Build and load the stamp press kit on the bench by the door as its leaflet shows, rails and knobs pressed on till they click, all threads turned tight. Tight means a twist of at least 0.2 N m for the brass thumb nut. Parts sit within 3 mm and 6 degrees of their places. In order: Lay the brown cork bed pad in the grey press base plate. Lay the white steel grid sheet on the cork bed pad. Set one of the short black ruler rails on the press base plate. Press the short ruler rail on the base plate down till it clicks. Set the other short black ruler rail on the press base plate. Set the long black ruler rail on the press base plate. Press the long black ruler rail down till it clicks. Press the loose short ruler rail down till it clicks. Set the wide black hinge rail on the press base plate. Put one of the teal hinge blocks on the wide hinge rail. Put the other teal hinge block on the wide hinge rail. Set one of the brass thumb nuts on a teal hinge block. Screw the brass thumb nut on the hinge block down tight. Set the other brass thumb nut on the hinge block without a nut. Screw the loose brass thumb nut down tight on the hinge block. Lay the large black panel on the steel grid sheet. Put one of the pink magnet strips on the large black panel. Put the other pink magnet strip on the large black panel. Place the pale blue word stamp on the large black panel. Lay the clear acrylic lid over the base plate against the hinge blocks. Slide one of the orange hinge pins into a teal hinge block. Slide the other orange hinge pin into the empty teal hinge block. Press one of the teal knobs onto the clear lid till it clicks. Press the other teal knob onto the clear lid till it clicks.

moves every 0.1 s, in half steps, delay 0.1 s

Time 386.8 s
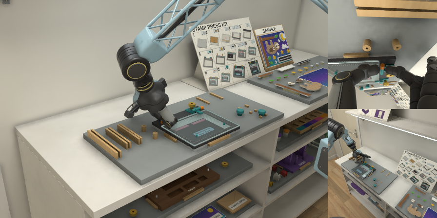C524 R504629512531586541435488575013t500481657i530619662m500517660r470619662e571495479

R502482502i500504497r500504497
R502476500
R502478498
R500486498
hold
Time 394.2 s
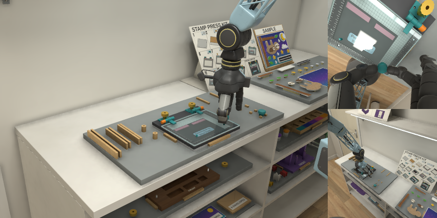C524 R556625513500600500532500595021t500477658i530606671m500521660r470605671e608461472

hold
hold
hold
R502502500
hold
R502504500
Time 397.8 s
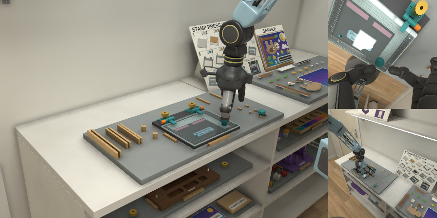C524 R559622516500600501528499596030t500472657i530623657m500525660r470624657e610460471

R581492566500470502500
R595496576500464502500
R599500582500462500500
R597506576500464500500
R588516569500466500500
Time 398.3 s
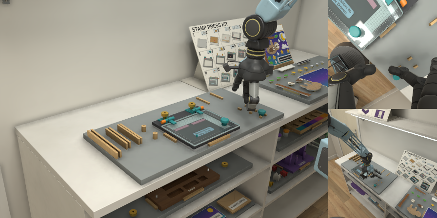C524 R581621533499600501500499600030t500472658i530625657m500525660r470625657e625460480

R574524559500472500500e555522547
R554530545500480500500
R532528528500488500500
R514522512
R504514503
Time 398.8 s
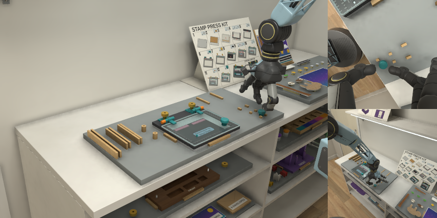C524 R595627545499600500480500598030t500472658i530625657m500525660r470625657e637465490

hold
hold
hold
hold
hold
R500506502
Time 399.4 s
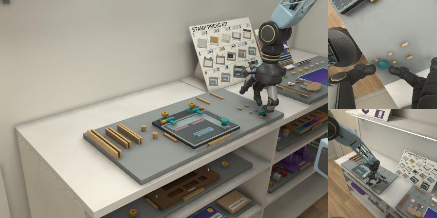C524 R595629545499600500481499598030t500472658i530625657m500525660r470625657e637466491

R502512502
R502520504500498498500
R502522504
R502520502
R502514500
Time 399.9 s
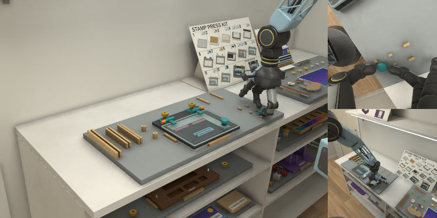C524 R596632546500600500480500598030t500472658i530625657m500525660r470625657e636468493

hold
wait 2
Rt500502500m500498500
R500500502t500505500m500495500
hold
Rt500504500m500495500
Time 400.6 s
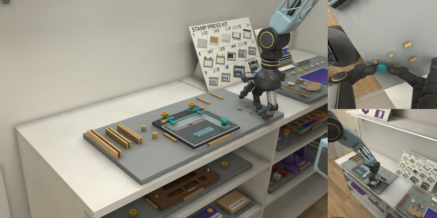C524 R596634546500600500480500598027t500474658i530625657m500524660r470625657e635469494

Rt500499500m500499500
Rt500500499i500497502m500497499r500499501
Ri500493506m500497498r500495504
Rt500502498i500493506m500496498r500493506
Rt500503499i500492506r500492506
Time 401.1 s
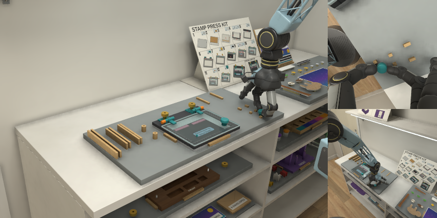C524 R596634546500600500480500598022t500475658i530622659m500521660r470623658e635469495

Ri500492506r500492506
Ri500492506r500493505
Ri500492505r500492505
Ri500493504r500493504
Rr500494504
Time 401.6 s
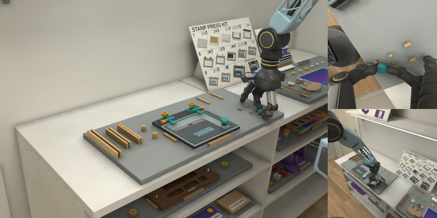C524 R596634546500600500480500598021t500476658i530611668m500520659r470612667e635469495

R502496500
R500492500
R498482498
R494468497500496500500
R484454488500488500500
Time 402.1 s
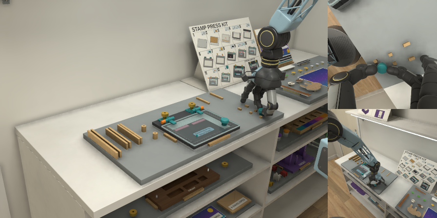C524 R596633546500600500480500598021t500476658i530606670m500520659r470606671e636468494

R470446474500478500500
R448450454500464500500
R428460439500450500500
R414474426500440500500
R405484424500436500500
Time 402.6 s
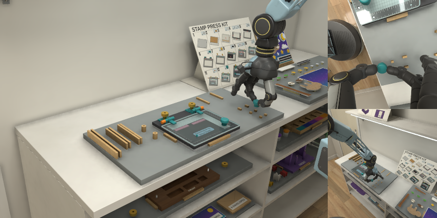C524 R586621538500600501457499590021t500476658i530606670m500520659r470606671e635461485

R403490420498434500500e475500491
R403494420498434500500e474506499
R405498420498434500500e470508502
R403500418500432500500e462510501
R403500418500432500500
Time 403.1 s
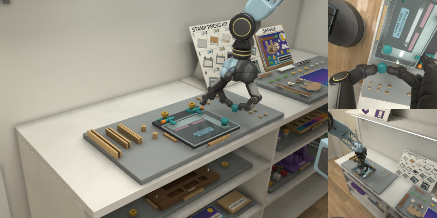C524 R562618518500600501415500553021t500476658i530606670m500520659r470606671e628461482

R405500420500432500500
R409502423498436502500
R414508430498442502500
R430516443498452500500
R448522456500464500500
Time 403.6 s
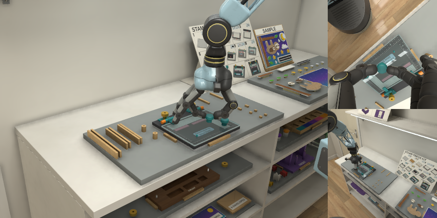C524 R541618500500600501400500503021t500476658i530606670m500520659r470606671e616465483

R468522472500478502500
R486516488500490502500
R498510496
R500506500
hold
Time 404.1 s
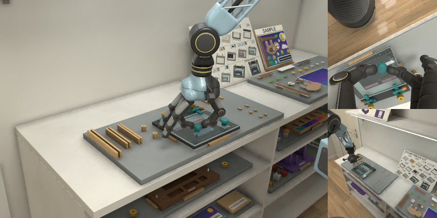C524 R531623492500600501402500480021t500476658i530606670m500520659r470606671e610470485

hold
hold
hold
R502506502
R502512502
hold
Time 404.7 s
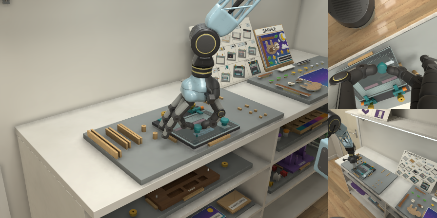C524 R531624492499600501402500480021t500476658i530606670m500520659r470606671e609470485

R500504500
hold
hold
hold
R502500498
R502502498
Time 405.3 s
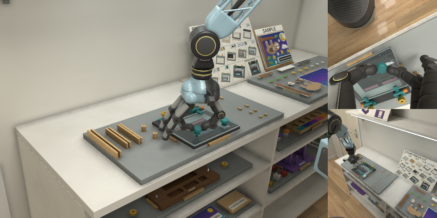C524 R531625492499600501402500480021t500476658i530606670m500520659r470606671e609470485

R500506498
R500510500
R500512500
R500510500
R500498500
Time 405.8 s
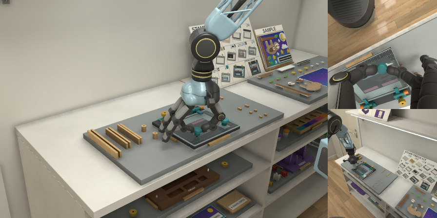C524 R531627492499600501402500480021t500476657i530606670m500520659r470606671e608471486

hold
hold
hold
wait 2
R500500500t500504498m500493498
R500504500t500507497i500498501m500489496r500498501
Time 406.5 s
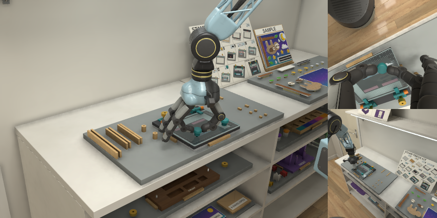C524 R531627492499600501402500480021t500476658i530606670m500521659r470606671e608471486

R500506500t500508496i500495503m500487494r500496502
R502506500t500509496i500493504m500487494r500495503
R500506500i500493504m500487494r500494503
R500506500i500494503r500494503
R500508500t500508497i500495502
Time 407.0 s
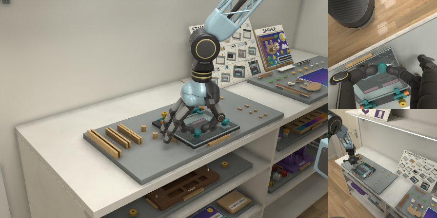C524 R531627492499600501402500480019t500477657i530600674m500520660r470601673e607471486

Rr500496502
R500510500500500498500
hold
R500512500499500496500
R502514500
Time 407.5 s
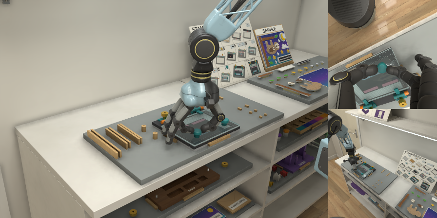C524 R531627492500600501402501480019t500477657i530595676m500520660r470596676e607472486

hold
R502516500500500498500
R502518500
R502518500500500498500
R502520500500500498500
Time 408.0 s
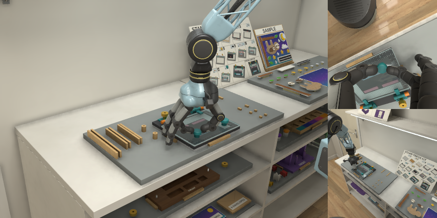C524 R531628492502600501402502480020t500477656i530595676m500520659r470596676e606472486

hold
R502522500500500498500
hold
R502522500500500498500
hold
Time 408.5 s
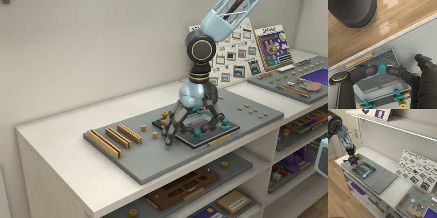C524 R531628492503600502402503480020t500476656i530595676m500520658r470596676e605473486

R504522499500500498500
R498502500500500500500
hold
hold
hold
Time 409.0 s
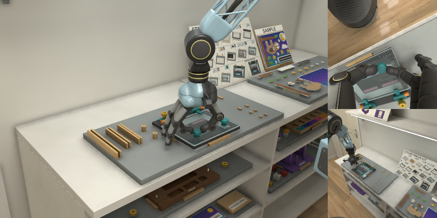C524 R531628492504600502402504480019t500476657i530595676m500519659r470596676e605472485

hold
R502502500t500508497m500488495r500499500
R502500500t500504499m500494498
Rt500499500m500499500r500501500
R502498500m500501500r500501500
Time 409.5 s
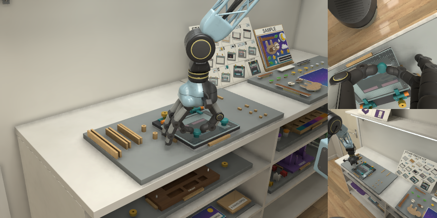C524 R531627492503600502402504480019t500477658i530595676m500519659r470595676e605472485

R500494500t500498500
R500490500t500498500m500501500
R500484500t500497500i500502499m500503500r500502499
R500482500i500514493m500504500r500515492
R500486500i500517491m500504500r500520487
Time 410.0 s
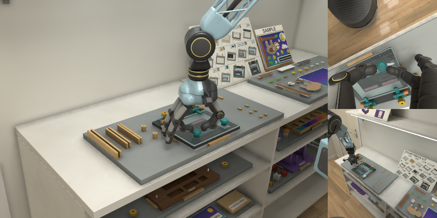C524 R531626492504600502402504480023t500474657i530595676m500521660r470596676e606471485

Ri500521488r500520487
Ri500517488r500515488
Ri500512491r500510492
Rr500506495
R500494500t500497500i500505496m500504500r500504497
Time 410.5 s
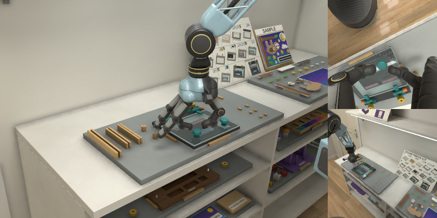C524 R531624492504600502402504480028t500473657i530619662m500524660r470621660e607470484

R500482500t500494500i500503497m500507500
R502460502t500491501i500502498m500510501
R505434507t500492502i500503497m500508502
R507414511t500494502
R510404517
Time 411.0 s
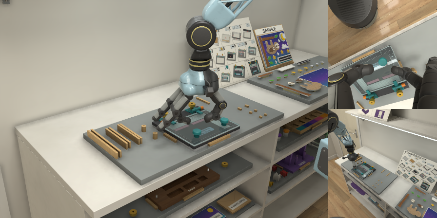C524 R531617492504600502402504480044t500466658i530622660m500533661r470625657e611467482

R510416517
R510438515
R505464507e522490497
R503484506e511498505
Re503502506
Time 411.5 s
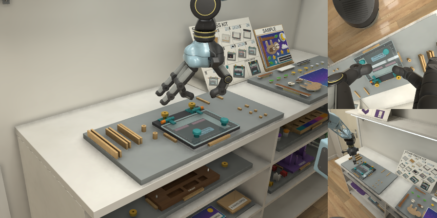C524 R533598495503600502402504480049t500463659i530622659m500535662r470625657e621459476

hold
hold
hold
hold
hold
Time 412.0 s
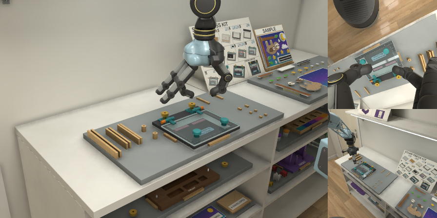C524 R533598496504600502402504480049t500463659i530622659m500535662r470625657e621459476

hold
hold
hold
hold
hold
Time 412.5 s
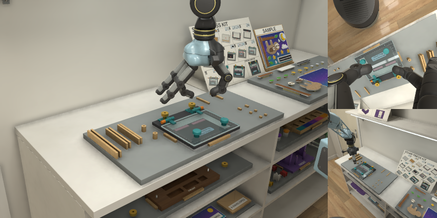C524 R533598496504600502402504480049t500463659i530622659m500535662r470625657e621459476

done
